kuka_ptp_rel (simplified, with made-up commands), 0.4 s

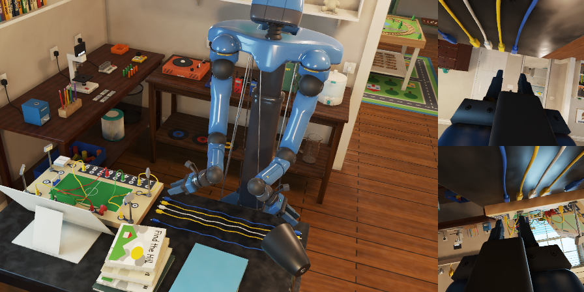R joints -15 18 84 -59 -103 -94, 549 -284 73, 9 -84 -54, 99 10 1, 35. L joints -15 20 81 -59 -107 -92, 549 280 78, 2 84 -54, -100 2 -1, 35. Torso joints 597. Base. Camera 1954 253 1306, -81 -20 -55, -28 96 8

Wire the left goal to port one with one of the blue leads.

R: PTP_REL {A1 -0.48, A2 0.18, A3 -2.89, A4 0.01, A5 0.82, A6 1.73}
L: PTP_REL {A1 -0.76, A2 0.43, A3 -3.71, A4 0.40, A5 0.91, A6 2.39}
